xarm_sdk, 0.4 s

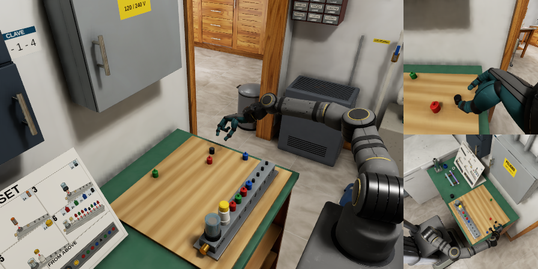R 599 -208 905, 18 69 -71, 96 -28 -4, 19, tips 13 17 104, 13 61 106, 6 37 62. Base. Camera 113 639 1579, 47 -68 -57, -83 -55 -2
arm.set_servo_cartesian([598.7, -208.2, 904.7, -177.0, -45.0, 71.5])
arm.set_gripper_position(202)
arm.move_thumb(12.9, 17.4, 104.5)
arm.move_index(12.7, 61.3, 105.5)
arm.move_middle(5.5, 36.9, 62.0)
base.move(0.0, 0.0, 0.0)

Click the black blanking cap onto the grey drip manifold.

arm.set_servo_cartesian([611.7, -219.0, 885.2, -177.0, -45.0, 70.5])
arm.move_thumb(13.2, 17.5, 104.4)
arm.move_index(12.6, 60.9, 105.7)
arm.move_middle(5.5, 37.0, 62.2)
base.move(0.1, -0.1, 0.0)
